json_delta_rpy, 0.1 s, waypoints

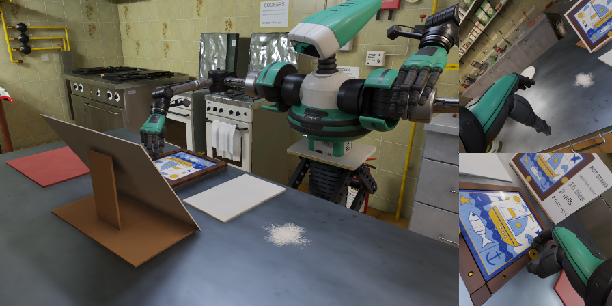R 489 -415 51, 2 1 -100, 86 51 2, 34, tips 15 22 124, 24 71 125, 6 71 126, -10 40 66, -21 39 59. L 379 366 307, 16 0 -99, -99 0 -16, 96, tips 15 12 123, 21 -106 124, 4 -106 125, -13 -107 122, -28 -104 102. Base. Camera 1163 598 468, -68 -65 -34, -69 72 -1

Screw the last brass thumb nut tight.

{"right": {"position": {"x": 1.0, "y": -0.7, "z": -0.6}, "rotation": {"roll": 0.5, "pitch": -0.2, "yaw": 36.7}, "thumb": {"thumb_x": 0.1, "thumb_y": -0.1, "thumb_z": 0.0}, "index": {"index_x": 0.0, "index_y": 0.1, "index_z": 0.0}, "middle": {"middle_x": 0.0, "middle_y": 0.8, "middle_z": 0.0}, "ring": {"ring_x": 0.1, "ring_y": -0.3, "ring_z": -0.2}, "little": {"little_x": 0.0, "little_y": 0.1, "little_z": 1.1}}, "left": {"position": {"x": 0.9, "y": 0.9, "z": 0.6}, "rotation": {"roll": -0.1, "pitch": 0.8, "yaw": 0.3}}, "base": {"forward": 0.1, "left": 0.2, "turn_left": 0.0}}
